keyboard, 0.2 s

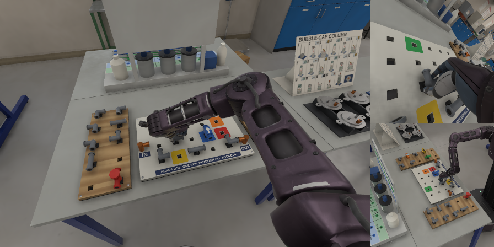R -40 543 422, 0 100 -1, 51 0 86, 12, tips 13 22 105, 12 57 105, 6 37 60, -9 34 53, -18 33 48. Base. Head -15 47. Camera 574, 0 74 68, 100 0 0

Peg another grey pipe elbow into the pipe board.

> a1 f1 x12 thumb -1 -2 1
